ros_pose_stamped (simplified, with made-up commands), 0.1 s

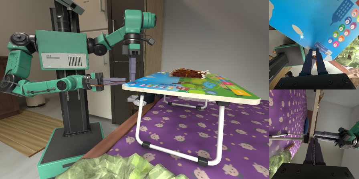R 446 257 744, 51 86 6, -10 -1 99, 2. L 455 294 755, 0 0 -100, 100 -6 0, 12. Camera 962 119 835, -91 33 -23, 34 94 0
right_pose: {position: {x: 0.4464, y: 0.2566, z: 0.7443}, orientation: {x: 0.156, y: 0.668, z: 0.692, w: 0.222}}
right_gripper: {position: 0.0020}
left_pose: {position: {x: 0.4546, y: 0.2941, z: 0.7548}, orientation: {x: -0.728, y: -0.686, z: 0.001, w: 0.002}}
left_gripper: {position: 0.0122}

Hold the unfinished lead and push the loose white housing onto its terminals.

right_gripper: {position: 0.0000}
left_pose: {position: {x: 0.4545, y: 0.2931, z: 0.7557}, orientation: {x: -0.728, y: -0.686, z: 0.001, w: 0.002}}
left_gripper: {position: 0.0002}
